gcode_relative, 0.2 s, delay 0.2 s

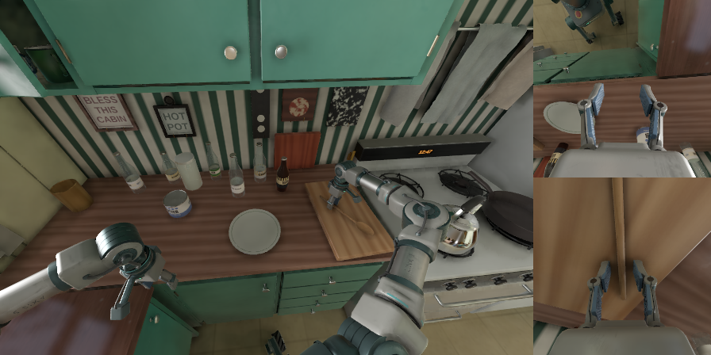R 470 -595 43, 0 0 -100, -19 98 0, 38. L 394 135 177, 0 0 -100, 48 88 0, 59. Base. Camera 89 -41 749, 66 -34 -67, -45 -89 0

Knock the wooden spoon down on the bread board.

T1 G91 G1 X0.3 Y-1.2 Z10.1 A-0.5 B3.3 C0.3 S42.1
